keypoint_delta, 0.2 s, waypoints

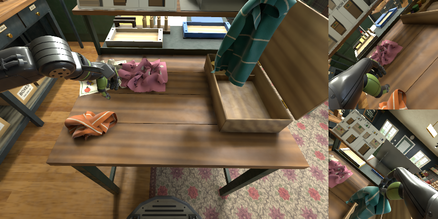R 227 91 409, -5 95 31, -14 -31 94, 0, tips 16 43 124, 22 55 125, 3 51 124, -13 49 122, -28 50 109. L -179 375 370, 0 100 1, -27 1 -96, 29, tips 15 -25 124, 21 -69 125, 4 -69 125, -13 -69 122, -27 -71 109. Base. Head 0 52. Camera 521, 1 79 61, 100 -1 0

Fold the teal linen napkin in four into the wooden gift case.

R422481467496498506496498506t503528485i498484493m501493496r500501499l500500500 L500501500500500495502500504t500501500i500499501m500501500r501500500l500500500 B500500500
